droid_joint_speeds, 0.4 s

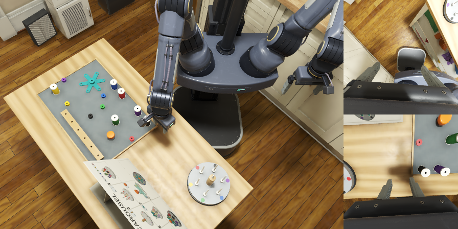R joints -18 24 -37 116 -8 38 36, 384 -304 113, 0 0 -100, -72 -69 0, 45. L joints -15 -4 2 114 -20 76 23, 319 205 294, 0 0 -100, 0 -100 0, 110. Torso joints 505. Base. Camera 874 -314 1185, -45 5 -89, 1 100 5

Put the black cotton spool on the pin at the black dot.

[0.48, -0.13, -0.05, 0.25, -0.03, -0.31, -0.49, 0.59, 0.00, 0.00, 0.00, 0.00, 0.00, 0.00, 0.00, 0.00, 0.000, 0.000, 0.000, 0.000]
